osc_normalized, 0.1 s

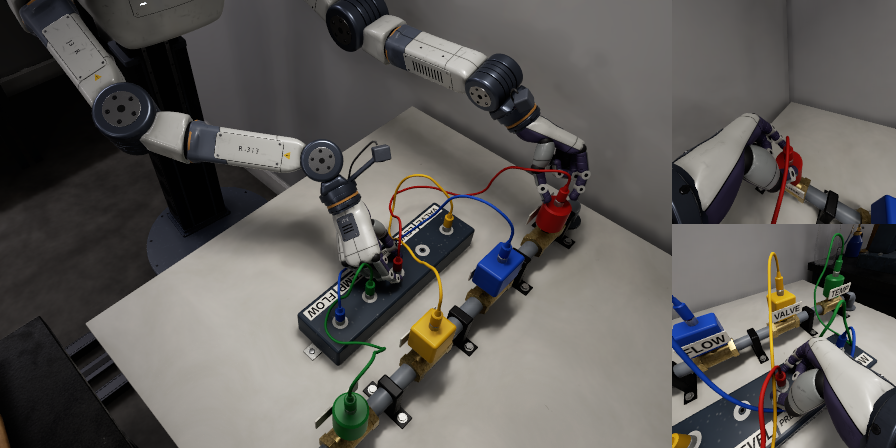R 773 49 72, 39 49 -78, 74 -67 -5, 17, tips 16 25 124, 15 69 125, 6 43 73, -10 40 65, -21 39 59. L 874 321 160, 50 -26 -82, -59 -80 -11, 17, tips 16 -25 124, 15 -70 125, 6 -44 66, -10 -41 59, -22 -41 53. Base. Camera 1125 -356 807, -51 39 -76, 61 79 0

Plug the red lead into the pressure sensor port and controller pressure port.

[-0.014, -0.017, 0.032, 0.000, 0.000, 0.000, 0.47, 0.002, -0.037, 0.000, 0.002, 0.038, 0.000, 0.000, 0.000, 0.000, 0.000, 0.000, 0.000, 0.000, 0.000, 0.000, -0.010, 0.003, 0.022, 0.000, 0.000, 0.000, 0.50, 0.001, 0.037, 0.000, 0.001, -0.037, 0.000, 0.000, 0.000, 0.000, 0.000, 0.000, 0.000, 0.000, 0.000, 0.000, 0.000, 0.000, 0.000]
